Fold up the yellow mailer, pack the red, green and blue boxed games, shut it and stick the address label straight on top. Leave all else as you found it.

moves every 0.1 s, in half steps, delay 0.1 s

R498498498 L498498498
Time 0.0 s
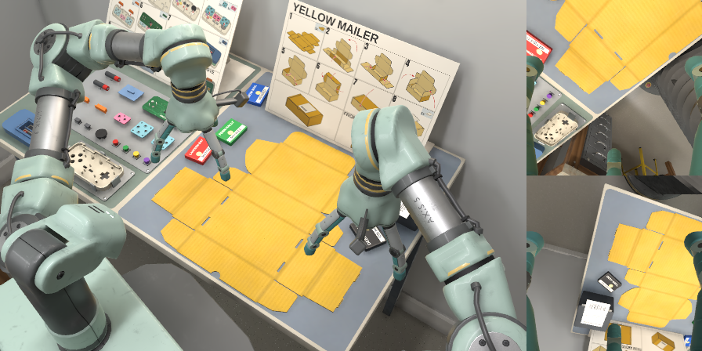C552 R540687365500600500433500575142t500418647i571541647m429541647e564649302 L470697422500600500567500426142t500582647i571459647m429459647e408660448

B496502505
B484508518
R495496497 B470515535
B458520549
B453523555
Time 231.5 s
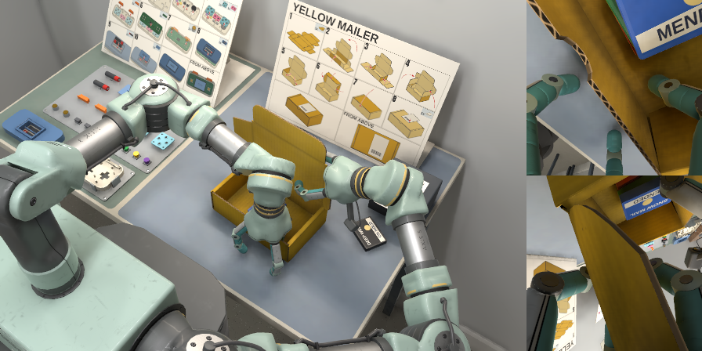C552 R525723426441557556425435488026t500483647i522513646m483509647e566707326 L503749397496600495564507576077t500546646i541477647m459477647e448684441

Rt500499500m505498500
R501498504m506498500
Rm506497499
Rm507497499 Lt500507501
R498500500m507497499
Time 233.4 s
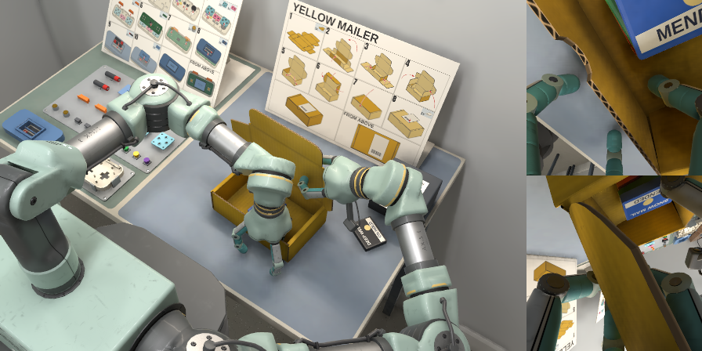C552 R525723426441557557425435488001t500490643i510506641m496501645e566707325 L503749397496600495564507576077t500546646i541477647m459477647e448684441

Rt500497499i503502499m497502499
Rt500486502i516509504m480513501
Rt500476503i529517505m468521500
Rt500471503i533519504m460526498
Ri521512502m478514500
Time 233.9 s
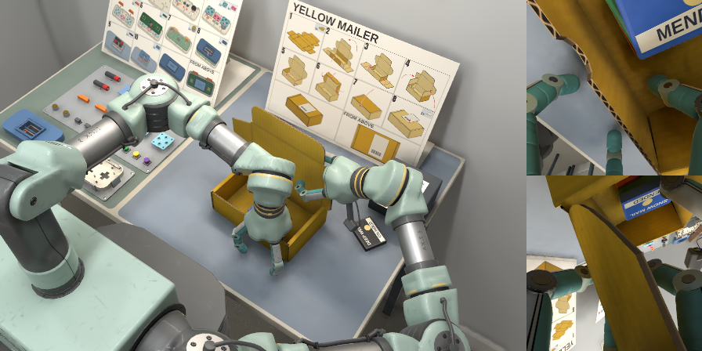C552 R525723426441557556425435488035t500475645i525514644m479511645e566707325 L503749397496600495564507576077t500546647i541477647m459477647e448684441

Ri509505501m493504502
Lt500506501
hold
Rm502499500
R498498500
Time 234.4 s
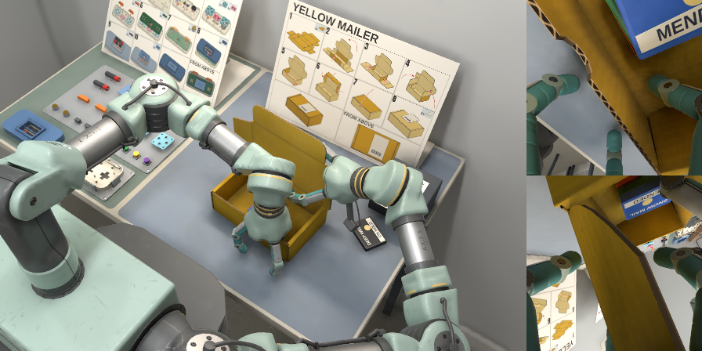C552 R525723426441557556425435488080t500455646i545526646m460523647e566707326 L503749397496600495564507576077t500546646i541477647m459477647e448684441

R498498498
hold
R498500498 Lt500507501
R498498498
R498498498
R500498498
R500498498
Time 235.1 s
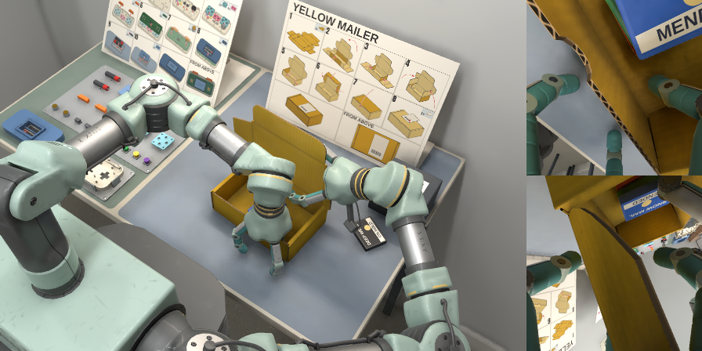C552 R525723426441557556425435488079t500455646i545526646m461523646e566707325 L503749397496600495564507576077t500546646i541477647m459477647e448684441

R501498496
hold
R501498496
R501498496
R501498496
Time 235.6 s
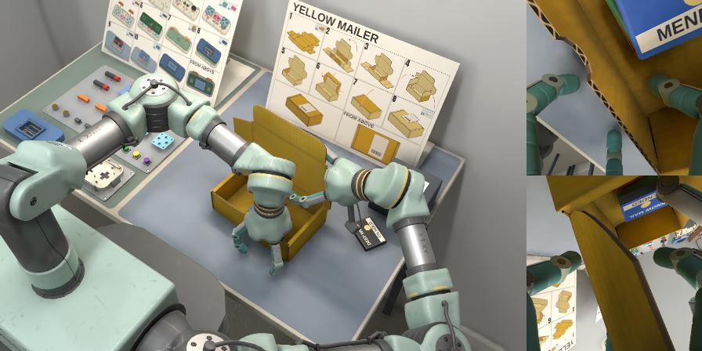C552 R526723425441557556425435488079t500455646i545526646m461523646e566707324 L503749397496600495564507576077t500546646i541477647m459477647e448684441

R501498496
R503498497
R503500495
R506500493
R513498486
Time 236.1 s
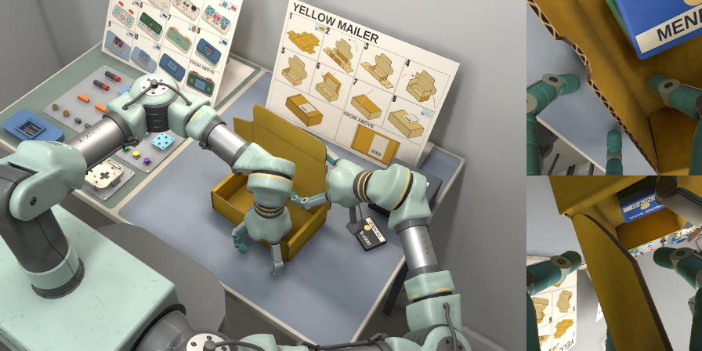C552 R526723424441557556425435488079t500455646i545526646m461523646e566707323 L503749397496600495564507576077t500546646i541477647m459477647e448684441

R524498476
R533498468i499500500 Lt500506502
R541498464i497499500
R552498456i495498500
R564498448i495497500
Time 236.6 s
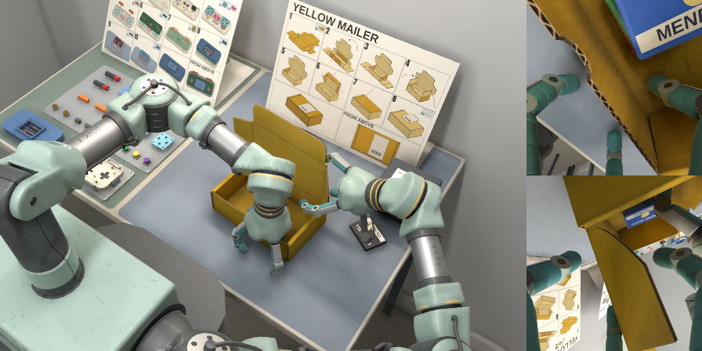C552 R532723419440557556425434488078t500455646i544526646m461523646e568706317 L503749397496600495564507576077t500546646i541477647m459477647e448684441

R570498441i497498500
R571496446500502498500
R565492473505508495500 Lt500507501
R561486503512516490500
R554480532517524485500
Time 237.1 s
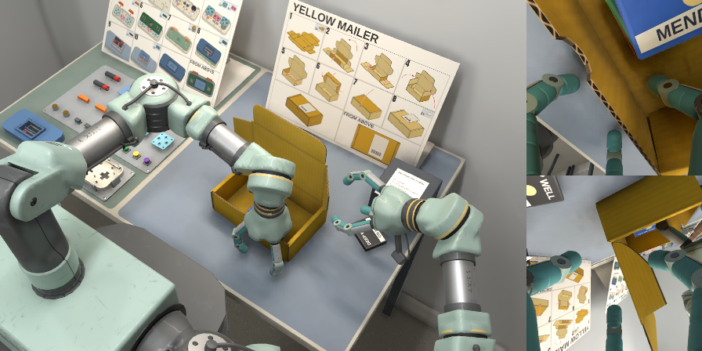C552 R547722408442557558425435488075t500455646i540523647m461523646e569703306 L503749397496600495564507576077t500546647i541477647m459477647e448684441

R548478541519528486500
R532484533515520489500
hold
hold
hold
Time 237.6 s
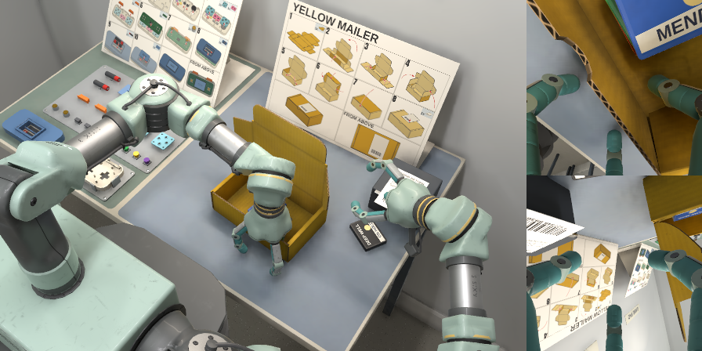C552 R557719414457554572418443493075t500455646i540523647m461523646e569703305 L503749397496600495564507576077t500546646i541477647m459477647e448684441

hold
hold
R475500513493502505500t500504500i496498500m503498500
R454502525488502510500i496497500m504498500
R442504524488502510500t500505500i496497500m504498500
R446504511490502508500t500504500i496497500m504498500
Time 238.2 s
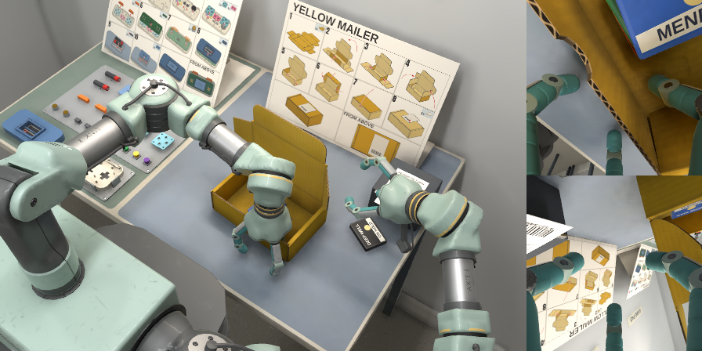C552 R553719417456556570420440497069t500458646i537521647m463521646e569703307 L503749397496600495564507576077t500546646i541477647m459477647e448684441

R453502492i496498500m504497500
R457500480497498503500t500514497i482490495m518489495
R459498481497494503500t500504500i494497499m506497499
R455496488497492505500t500498501i502501501m498501501
R453490502495490505500
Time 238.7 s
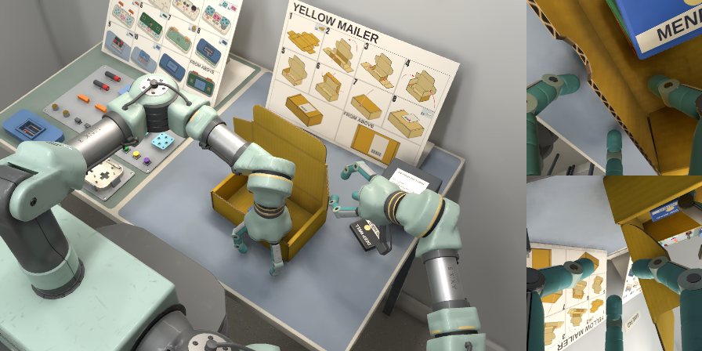C552 R543720415453557567422437498045t500468645i525515645m475515644e569704307 L503749397496600495564507576077t500546646i541477647m459477647e448684441

R452486512495488505500
R464488513i504503500
R480494506497494503500i503503500m499501500
Ri503503500
Ri502503501
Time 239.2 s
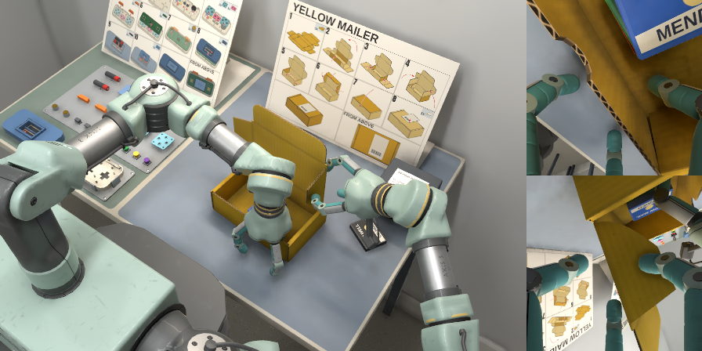C552 R535719416447557563424435495059t500462647i533518646m468519647e569704312 L503749397496600495564507576077t500546646i541477647m459477647e448684441

hold
R495496503i501503501
R482490519495496503500i500502500
R468484534493490505500
R461484547492486507500i499502500
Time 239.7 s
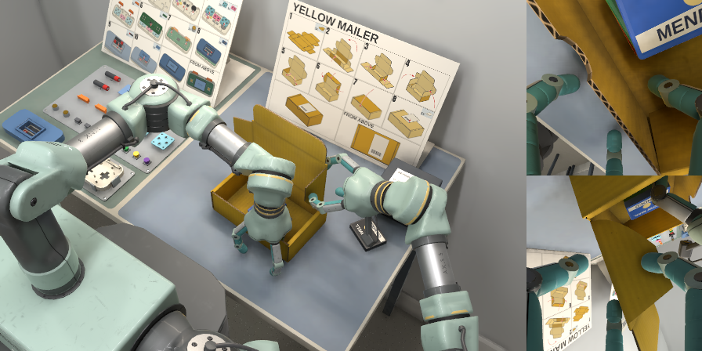C552 R534718417445557561425434495061t500462647i534519647m467519647e568704313 L503749397496600495564507576077t500546646i541477647m459477647e448684441

R463488549493486505500
R474494535
R488496518498496502500i498501500
hold
hold
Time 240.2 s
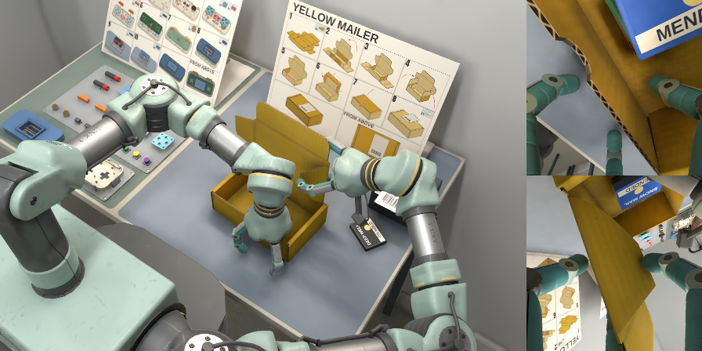C552 R528716425439558554428431492061t500462647i534520647m467519647e567702326 L503749397496600495564507576077t500546646i541477647m459477647e448684441

Ri497500500
R498498502
Rt500505500i499500500m504498500
R495502503m504497500
R495506503t500505500i501500500m504497500
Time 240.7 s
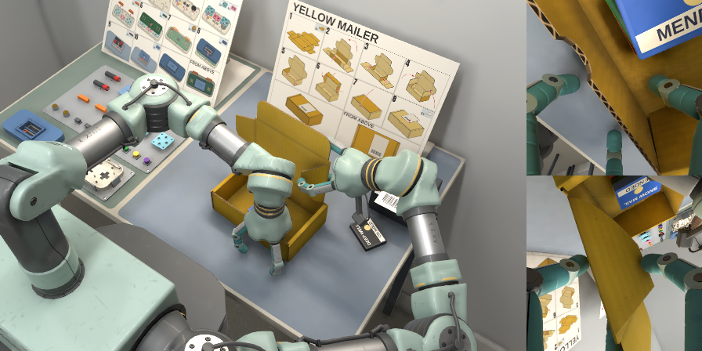C552 R528716425439558554428431492057t500465647i533520647m469518647e567702326 L503749397496600495564507576077t500546646i541477647m459477647e448684441

R493510505t500505500m504497500
R495512505t500505500m504498500
R493512505t500505500m505498500
R495512503t500505500m505498500
R493512503t500505500m504497500
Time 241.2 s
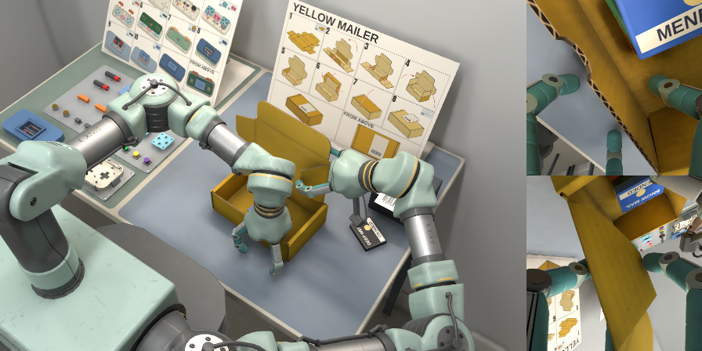C552 R527718426439558554428431492049t500472647i535520647m475514647e567704327 L503749397496600495564507576077t500546646i541477647m459477647e448684441

R495512503t500505500m505497500
R495512505t500505500m505497500
R495510505t500505500m505498500
R495510505t500505500m506498500
R495510503t500503500i499499500m506497500
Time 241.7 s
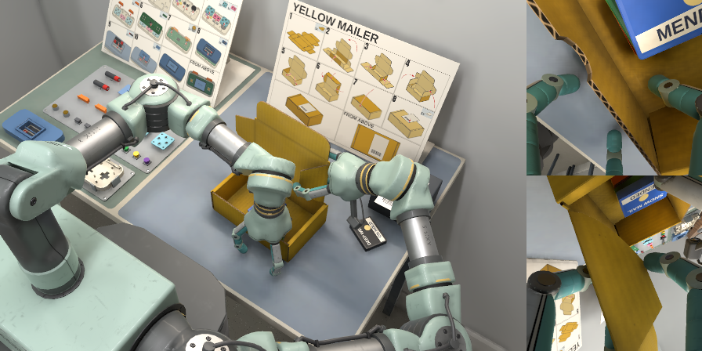C552 R527721426439558554428431492040t500480647i536521647m480511647e566705327 L503749397496600495564507576077t500546646i541477647m459477647e448684441

R495508503t500499500m506497500
R497504503i499499500m506497499
R499500504m507497499
R502498502m507497499
R502498502i499499499m506497499
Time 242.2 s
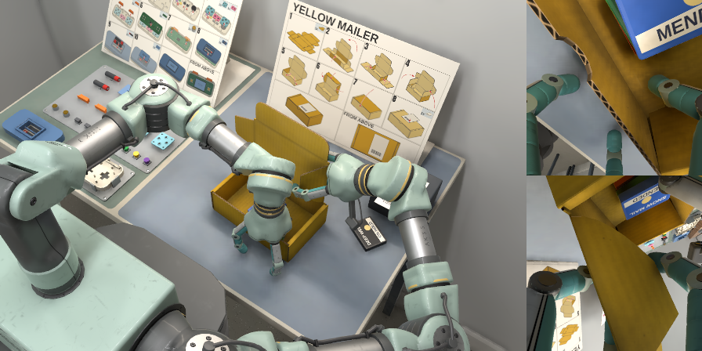C552 R526723427439558554428431492036t500480647i537522647m486507647e566706327 L503749397496600495564507576077t500546646i541477647m459477647e448684441

R502498502i499499499m507497499
Ri500499500m507497499
R498498500i500499500m507497499
R497498497t500506498i493495499m509496495
Rt500519491i475485492m524488482
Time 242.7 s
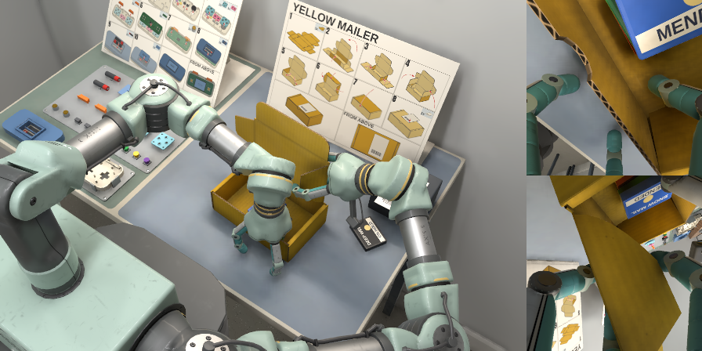C552 R527723427439558554428431492034t500480647i539523647m491503648e566706328 L503749397496600495564507576077t500546646i541477647m459477647e448684441

R497498497t500528483i460477482m534482467
R497498495t500525482i459476477m536483463
Rt500524483i465476478m535484466
Rt500524484i473479480
R498496491t500525484i485485488m534483467
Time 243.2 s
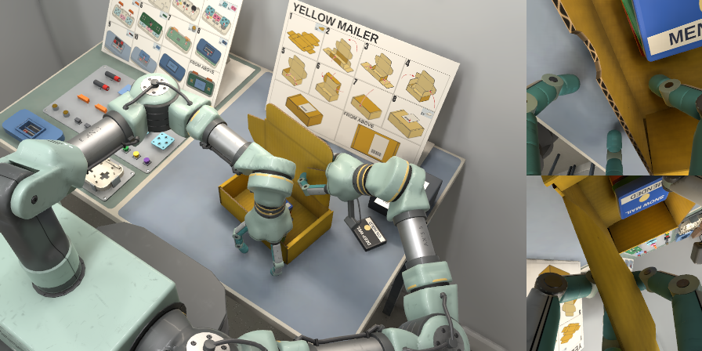C552 R526723428440558555427432493001t500491642i508511639m498499643e566706327 L503749397496600495565507576078t500547646i541477647m459477647e449684441

Rm534482467 Lt500505502
Rt500525484
Rt500526483i486485487m535481465
Rt500527482i485485486m535480463
Ri484484486m536480463
Rm535480464 Lt500505501
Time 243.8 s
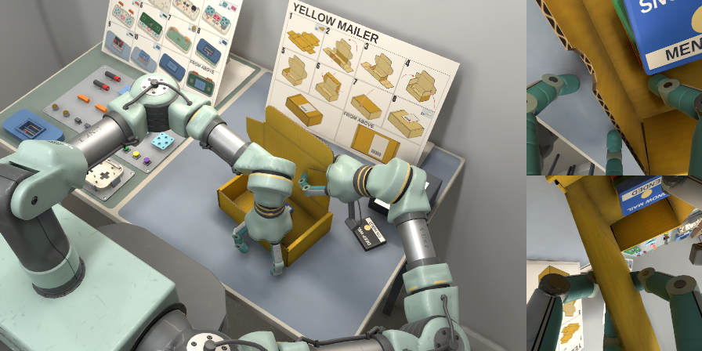C552 R526723427440558555428432492000t500491644i509512640m499500645e566706327 L503749397496600495565506576077t500546647i541477647m459477647e449684441

Rt500522486i490488491m530484472
Rt500516490i497492496m524488480
Rt500510494i504496500m517492488
Rt500503498i511500503m510497495
Rt500498500i516503504m503501499
Ri512502503m500504499
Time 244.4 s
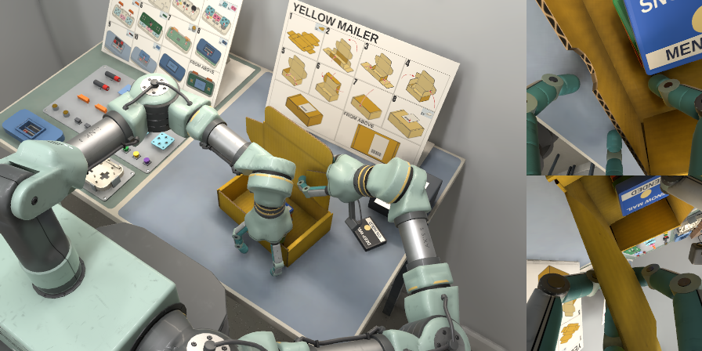C552 R526723427440558555428431492007t500489645i517514644m499500646e566706327 L503749397496600495565506576078t500547647i541477647m459477647e448684441

Rm504502499
hold
Lt500504501
hold
Rm505501498
hold
hold
hold
Rt500502499m505500498
Lt500503501
Rt500502500 Lt500503500
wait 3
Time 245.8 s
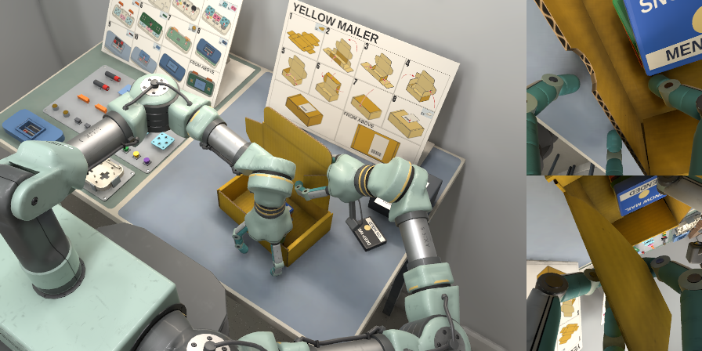C552 R526723427439558554428431492015t500488645i527516646m498501646e566706327 L503750397496600495565507576078t500546646i541477647m459477647e448684441

Rt500502499
Lt500503502
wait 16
Lt500504502
hold
hold
R498498500t500501499m504501498
Rt500494501m495506501
R500498498t500485501i499499500m482513501
R503498497t500481501i499499501m476517501
R506498493m477515500
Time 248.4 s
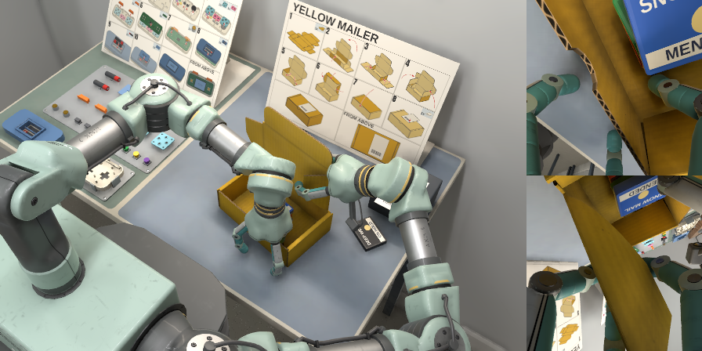C552 R526723426439558554428431492028t500478646i527516646m489507647e566706327 L503749397496600495565506576077t500546647i541477647m459477647e448684441

R510498490m486508500 Lt500503501
R522498482t500498500i499498500m495502500
R535498473 L492514500
R548498459t500501500m502499499 L492502500
R558500449i496493498m504499499 L492486500
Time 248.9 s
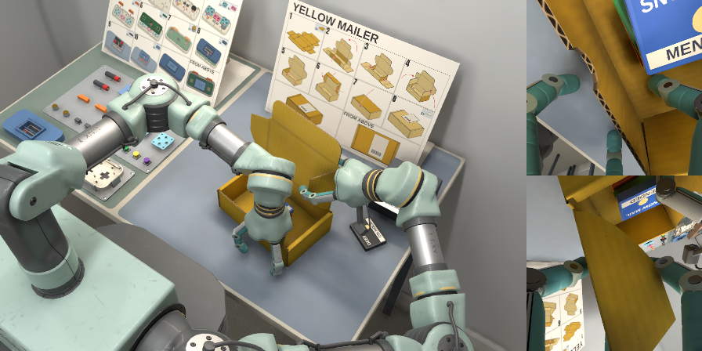C552 R530722423439558554428431492054t500468646i530522648m469516648e567705324 L503749397496600495565506576078t500547647i541477647m459477647e448684441

R569500435i493490498m508500499 L494462499t500501500
R573500428t500501500i491488497m511499498 L494438499t500499500
R549496443t500503500i494493498m508498498 L496418499t500498499
R521496470t500513496i485491494m516492494 L494412499t500498499
Rt500521492i477488489m523487489 L496418499t500498499
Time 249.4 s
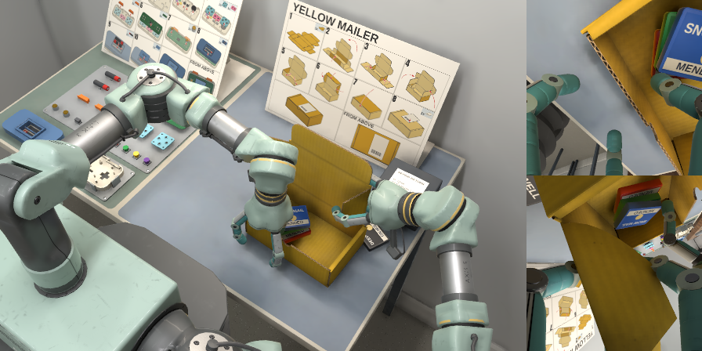C552 R544723410439558554428431492045t500469647i526514646m473514646e569703310 L502738397494600493564510576079t500548647i541477647m459477647e448678441

Rt500515494i482490492m518491492 L496430499
Rt500507498i490494497m508497498 L498456500
R498496500t500499502i500500502m498503503
Rt500497504i503502504m495504505
Rt500497503i504502503m494504504
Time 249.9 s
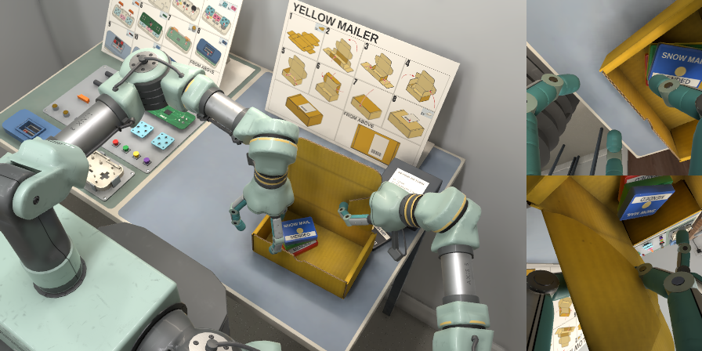C552 R545723410439558554428431492012t500484642i512507642m489506641e569703310 L502728397494600492564510576078t500547646i541477647m459477647e448669441

Rt500490503i512507504m487508505
Rt500487502i516509503m483510504
Ri516509503m484510503
R496496499i509505502m490506502
R494496499m499501500
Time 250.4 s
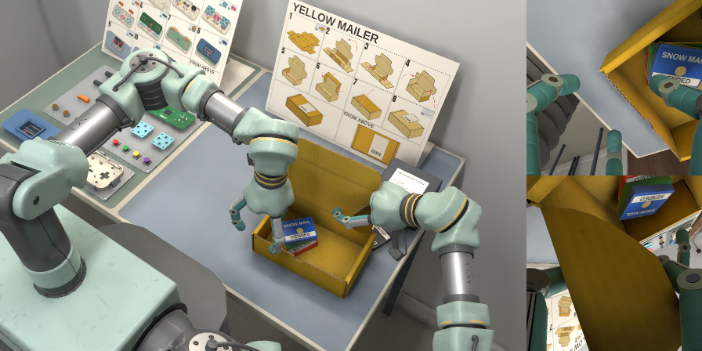C552 R545723410439558554428431492049t500470646i529517647m471517647e569703310 L502728397494600492564510576078t500547646i541477647m459477647e448669441

Rm503498499
Ri499500499m505497499 L496496499
Ri498499499
Ri497499499
Ri497499500m502499500
Rt500490500i507504500m492504500 L498498500
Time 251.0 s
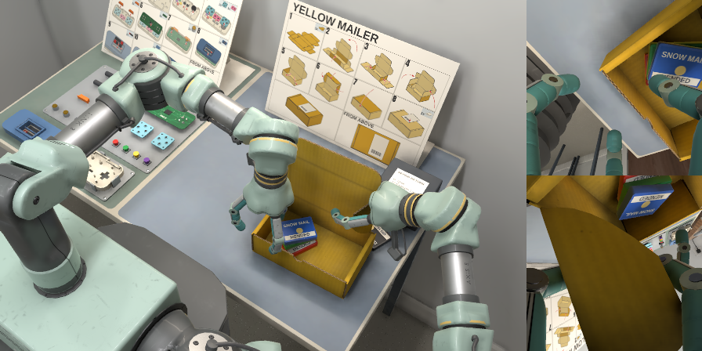C552 R544722410439558554428431492047t500469646i529517647m474515647e569703310 L502727397494600492564510576078t500547646i541477647m459477647e448669441

Rt500482500i516510499m481510499
Rt500476500i526515498m471516498
Rt500482500i518510499m474515498
Ri508504500m489507500
Rt500496500m500501501
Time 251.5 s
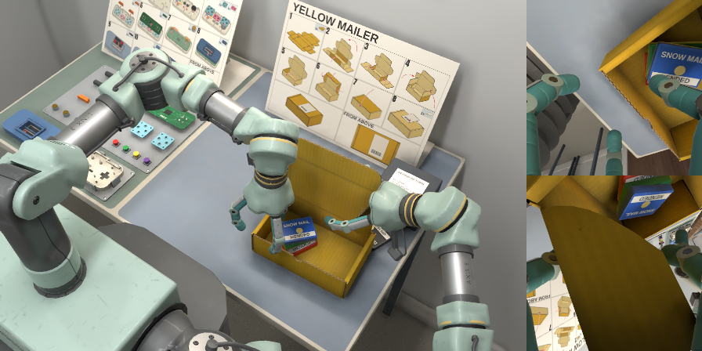C552 R544723410439558554428431492102t500444647i551530646m446530646e569703310 L502727397494600492564510576078t500547646i541477647m459477647e448669441

Rm504498501
hold
Ri499500500m502499500
R497496495500498500500
R497496493500496500500m501499500
R499496494500496500500
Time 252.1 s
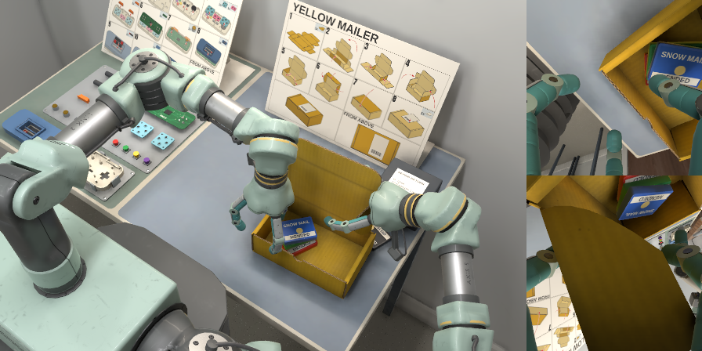C552 R544722409438558554428431491100t500442647i551529646m450529646e569703310 L502727397494600492564510576078t500547646i541477647m459477647e448669441

R499496494500496500500
R499496494498496502500
R497494493498496502500i499499501
R497494493498494500500
R497496493500494500500
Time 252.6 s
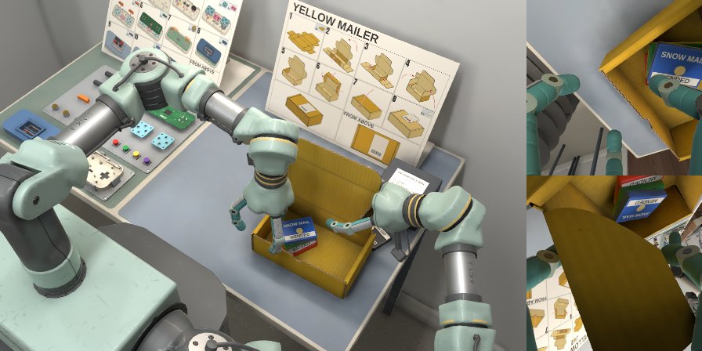C552 R545722408436557551429430490100t500442647i550529647m450529646e569702310 L502727397494600492564510576078t500547646i541477647m459477647e448669441

R499496494
R499496494500496500500i500500499
R499494494498496500500
R499494494498494500500
R497496493i501501500
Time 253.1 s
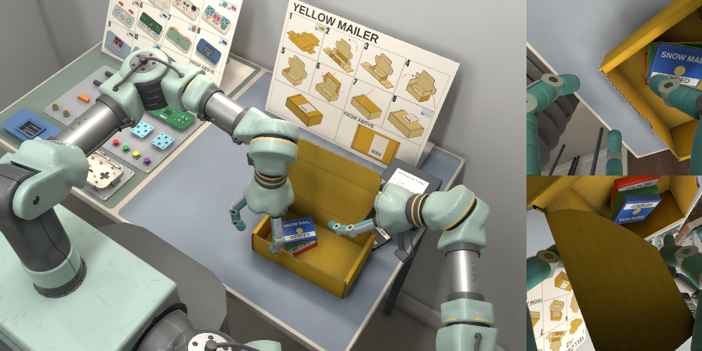C552 R545722407434558548430430487099t500442647i550528646m450529646e569701310 L502727397494600492564510576078t500547646i541477647m459477647e448669441

R497496493500496500500
R497496493500496500500
R499496494500494500500
R497496493
R497496493500496500500
